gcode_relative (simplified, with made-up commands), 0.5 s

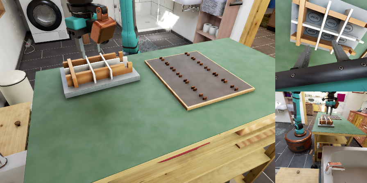R 702 -85 989, 0 0 -100, -84 55 0, 56. Base. Camera 1261 112 1253, -79 -4 -62, -5 100 0

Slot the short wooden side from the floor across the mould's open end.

G91 G1 X-5.8 Y6.2 Z4.0 A0.0 B0.0 C17.9 S56.0
